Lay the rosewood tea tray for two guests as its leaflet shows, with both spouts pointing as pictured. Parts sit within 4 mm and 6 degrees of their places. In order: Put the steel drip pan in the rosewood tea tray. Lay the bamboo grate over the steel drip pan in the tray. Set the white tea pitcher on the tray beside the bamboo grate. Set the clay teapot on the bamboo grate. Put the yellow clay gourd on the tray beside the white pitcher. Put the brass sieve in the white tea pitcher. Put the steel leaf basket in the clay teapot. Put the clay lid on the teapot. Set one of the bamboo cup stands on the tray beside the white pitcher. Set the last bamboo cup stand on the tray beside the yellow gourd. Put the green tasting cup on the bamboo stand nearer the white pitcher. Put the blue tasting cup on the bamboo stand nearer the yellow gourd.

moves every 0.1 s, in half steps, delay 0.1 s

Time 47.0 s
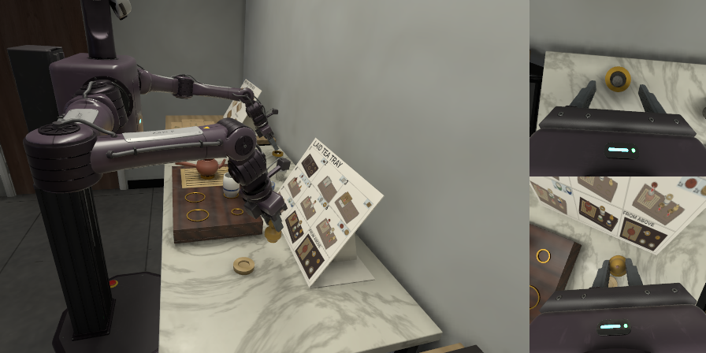C525 R514611422533588534572500430028e427546360 L524629622551585515526501404078e414560605

R443488571500464500500
R442490577500464502500
R440492579500464502500
R441496585500466500500
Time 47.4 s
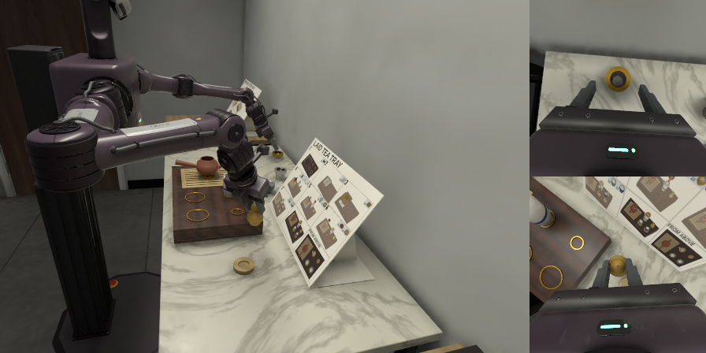C525 R501609439522588541588500453028e430545361 L524629622551585515526501404078e414560605

R448502586500468500500
R461508570502476500500e545488518 Le508500497
R476512548502484500500
R489506524
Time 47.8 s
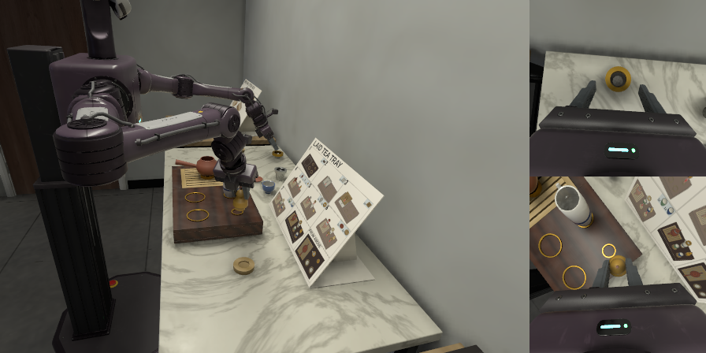C525 R491610456513588545596500473028e439543365 L524629622551585515527501404078e414560605

R495502507
hold
hold
hold
hold
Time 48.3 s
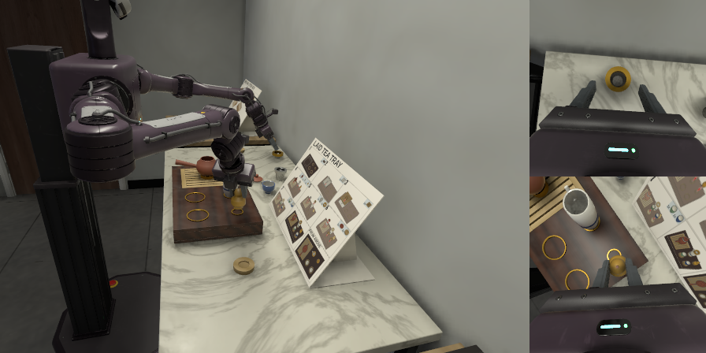C525 R491611458512588546597500475028e440543365 L524629622551585515526501404078e414560605

hold
R499500496
hold
hold
R498498500
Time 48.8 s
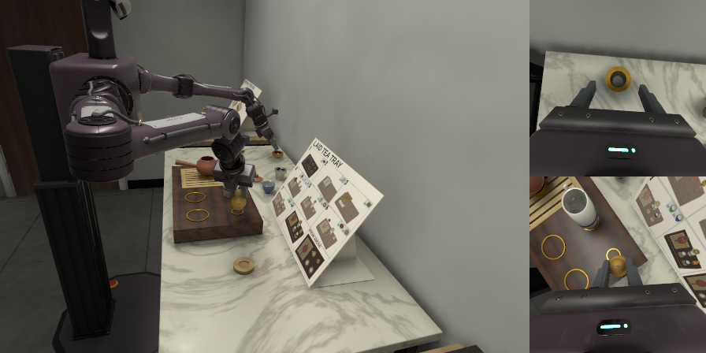C525 R491611457512588546597500474028e439543365 L524629622551585515526501404078e414560605

hold
R497504508 L502506500
R495514521 L510522503
R494520529 L519534503
R493522533 L523538505
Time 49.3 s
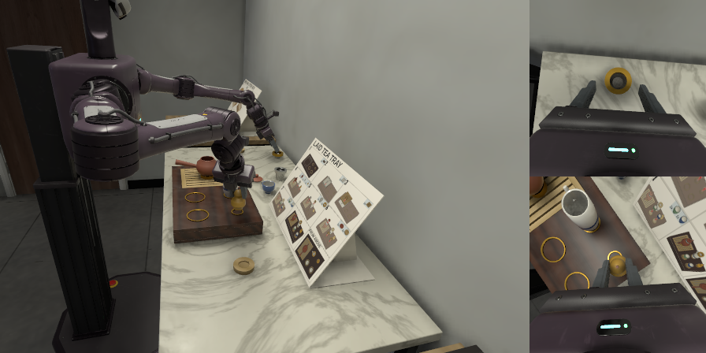C525 R490614461512588545597500475028e443543367 L526634622551585514526501404078e418562602

R493522525 L519532505500500498460
R495518511 L510518503500500498460
R496514503 L502506500502500500460
R496512499 L498500498
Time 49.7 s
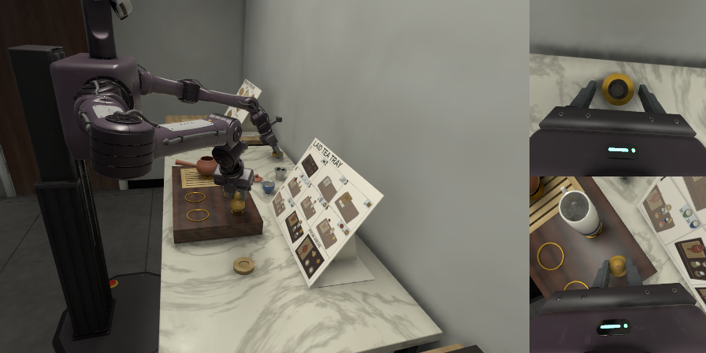C525 R490619465512588545597500474028e446543369 L530639623551585515526501404078e422564598

R498510498
L498498500500500500460
L498498498500500500490
L498498498500500500490
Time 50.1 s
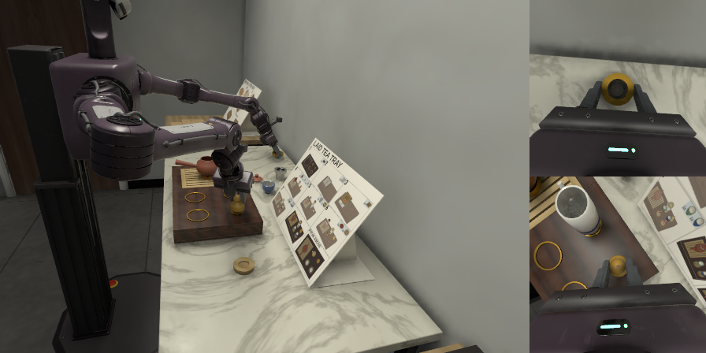C525 R490620465512588546597500474028e446544369 L530639623551585515526501404057e422564598

L498498498500500498490
hold
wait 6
L496498499
hold
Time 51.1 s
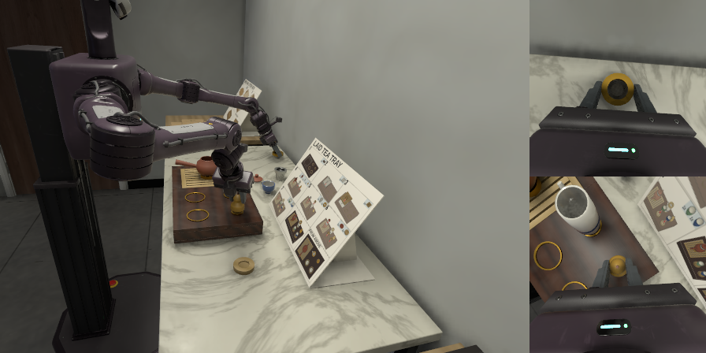C525 R490620465512588546597500474028e446544369 L530639623551584515526501404057e422564599

hold
hold
R498500500500500500516
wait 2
L498498498
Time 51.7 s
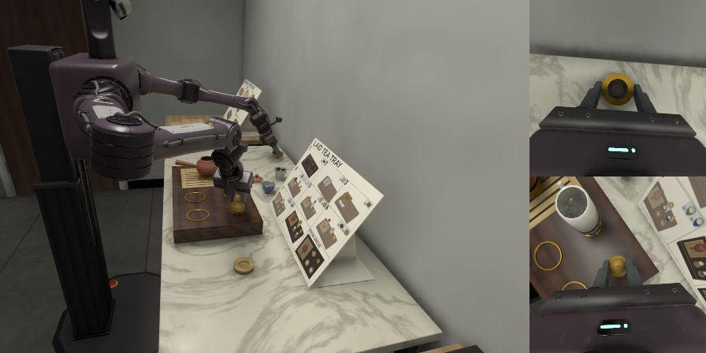C525 R490620465512588546597500474039e446544369 L530639623551584515526501404057e421564599

hold
hold
R497488496 L497488496
R497470490 L495474493500502500500
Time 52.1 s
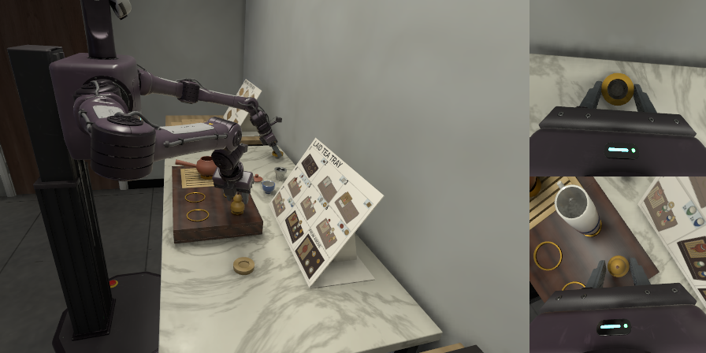C525 R490619464512588546597500475044e446544369 L530638623551584515526501403057e421564599

R498452486500504500500 L489458477502504500500
R503436481500512500500 L479450448500508500500
R516440486498520500500 L472450427500510500500
R536458495496526501500 L468454414500512500500
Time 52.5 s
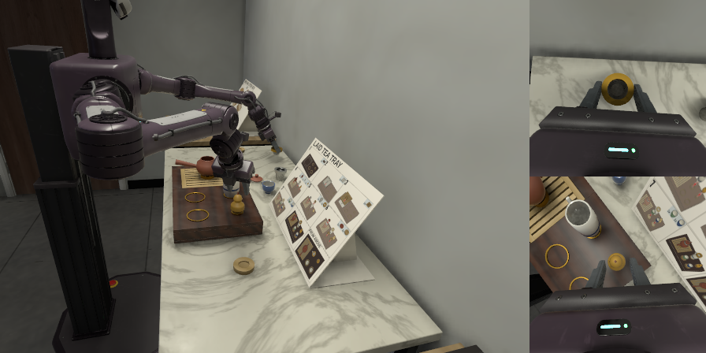C525 R492606461517589543593500464044e443542367 L525627610553584512520502402057e415561604

R549474503496532503500e538478523 L467460408498514500500
R549480505496534503500 L466464406498516500500
R547478503496532501500 L466466404500516500500
R545474502498532500500 L464466404500516500500
